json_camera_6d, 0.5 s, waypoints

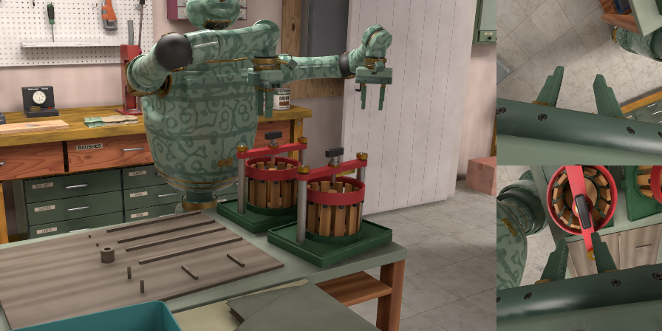R 45 -151 1536, 0 96 26, 54 22 -81, 34. L 398 -192 1741, -1 96 26, -96 -9 28, 43. Base. Camera 570, 1 -96 -26
{"right": {"position": [0.045, -0.151, 1.536], "rotation": [0.841, -0.143, 0.522, 0.541, 0.220, -0.812], "gripper": 0.034}, "left": {"position": [0.398, -0.192, 1.741], "rotation": [-0.294, 0.249, -0.923, -0.956, -0.089, 0.280], "gripper": 0.043}, "base": [0.000, 0.000, 0.000]}

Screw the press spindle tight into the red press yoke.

{"right": {"position": [-0.080, -0.156, 1.519], "rotation": [0.841, -0.144, 0.521, 0.541, 0.227, -0.810], "gripper": 0.034}, "left": {"position": [0.398, -0.192, 1.741], "rotation": [-0.294, 0.250, -0.922, -0.956, -0.089, 0.281], "gripper": 0.043}, "base": [0.000, 0.000, 0.000]}
